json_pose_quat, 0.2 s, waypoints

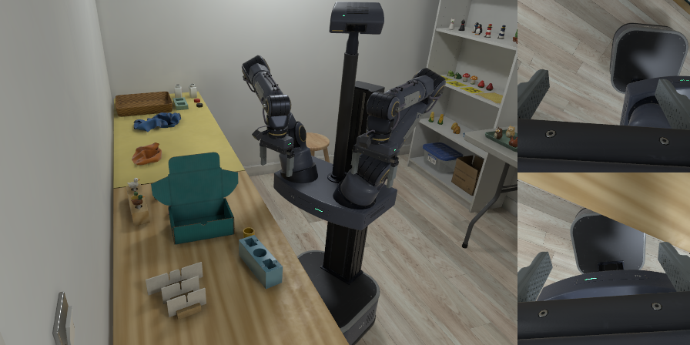R 378 4 259, 0 0 -100, 0 -100 0, 110. L 304 327 319, 0 0 -100, 0 -100 0, 110. Base. Camera 1325 848 917, -63 -62 -47, -70 71 1
{"right": {"position": [0.378, 0.004, 0.259], "rotation": [0.000, 1.000, -0.001, -0.001], "gripper": 0.110}, "left": {"position": [0.304, 0.327, 0.319], "rotation": [0.001, 1.000, 0.000, -0.001], "gripper": 0.110}, "base": [0.000, 0.000, 0.000]}

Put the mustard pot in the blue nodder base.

{"right": {"position": [0.378, 0.004, 0.258], "rotation": [0.000, 1.000, -0.001, 0.000]}, "left": {"rotation": [0.000, 1.000, 0.000, -0.001]}, "base": [0.013, 0.014, 0.111]}
